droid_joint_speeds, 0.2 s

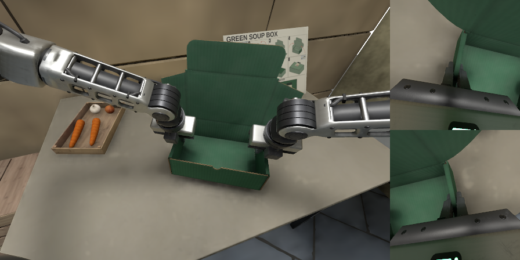R joints 100 34 -118 114 63 -64 89, 456 -122 82, 38 0 -93, -1 -100 0, 9. L joints 100 35 -119 114 64 -62 87, 457 129 81, 37 0 -93, -1 -100 0, 9. Torso joints 426. Base. Head 11 46. Camera 120 15 480, 68 13 -72, 19 -98 0

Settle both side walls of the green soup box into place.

[-0.21, -0.05, -0.07, -0.10, -0.23, 0.09, 0.09, 0.94, -0.22, -0.05, -0.06, -0.10, -0.24, 0.09, 0.10, 0.93, 0.000, 0.000, 0.000, 0.00, 0.00, 0.00]
